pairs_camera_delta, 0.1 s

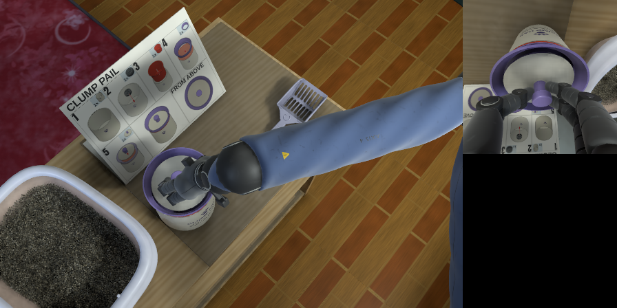R -123 61 1045, -40 9 91, -69 62 -37, 19, tips 0 -20 175, 15 18 176, -15 25 178. Base. Camera 1173, 0 -40 -92

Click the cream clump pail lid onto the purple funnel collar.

position x=+2 y=+1 z=+4 rotation rx=-0.9 ry=-1.4 rz=+0.6 grip=-14 thumb thumb_x=+0 thumb_y=+19 thumb_z=-8 index index_x=+0 index_y=-11 index_z=-4 middle middle_x=+0 middle_y=-19 middle_z=-6 | base forward=+0 left=+0 turn_left=+0.0
